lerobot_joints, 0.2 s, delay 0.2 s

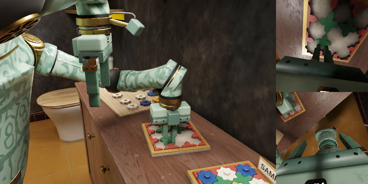R joints 137 13 -89 105 -96 110 -123, 412 3 1000, 0 0 -100, 0 -100 0, 110. L joints 77 24 -56 90 115 -139 27, 579 144 778, 0 0 -100, 98 19 0, 13. Torso joints 166. Base. Camera 515 -450 1169, -4 93 -36, 100 4 -3
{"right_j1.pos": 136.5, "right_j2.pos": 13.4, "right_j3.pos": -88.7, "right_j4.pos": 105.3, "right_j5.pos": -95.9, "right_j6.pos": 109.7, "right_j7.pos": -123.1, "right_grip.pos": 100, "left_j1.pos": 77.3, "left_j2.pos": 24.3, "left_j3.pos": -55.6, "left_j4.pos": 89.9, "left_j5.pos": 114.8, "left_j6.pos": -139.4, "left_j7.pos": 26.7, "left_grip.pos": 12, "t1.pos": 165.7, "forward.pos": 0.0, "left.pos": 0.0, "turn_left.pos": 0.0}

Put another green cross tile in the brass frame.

{"right_j1.pos": 136.5, "right_j2.pos": 13.4, "right_j3.pos": -88.7, "right_j4.pos": 105.3, "right_j5.pos": -95.9, "right_j6.pos": 109.7, "right_j7.pos": -123.1, "right_grip.pos": 100, "left_j1.pos": 77.3, "left_j2.pos": 24.3, "left_j3.pos": -55.6, "left_j4.pos": 89.9, "left_j5.pos": 114.7, "left_j6.pos": -139.2, "left_j7.pos": 26.9, "left_grip.pos": 26, "t1.pos": 165.6, "forward.pos": 0.0, "left.pos": 0.0, "turn_left.pos": 0.0}
